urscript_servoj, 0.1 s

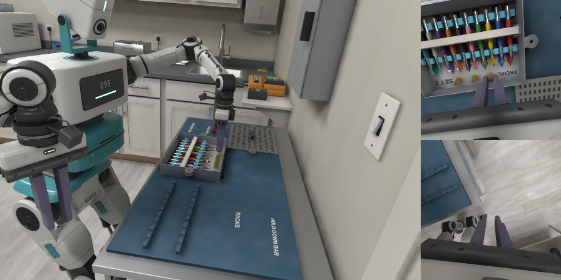R joints 137 85 -114 119 -75 108 56, 330 -400 159, 0 0 -100, -36 -93 0, 22. L joints 117 44 -124 99 108 -74 57, 474 244 54, -1 0 -100, -18 98 0, 14. Torso joints 310. Base. Camera 711 -708 533, -25 87 -42, 95 31 7
servoj([2.3900, 1.4834, -1.9935, 2.0748, -1.3161, 1.8800, 0.9796]) # right
rq_move(212) # right
servoj([2.0445, 0.7626, -2.1612, 1.7315, 1.8794, -1.2876, 1.0005]) # left
rq_move(228) # left
set_torso([0.310])
set_base([0.000, 0.000, 0.0000])

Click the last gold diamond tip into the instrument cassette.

servoj([2.0223, 0.7608, -2.1655, 1.7349, 1.8612, -1.2653, 1.0093]) # left
rq_move(255) # left
set_base([0.000, 0.000, 0.0001])
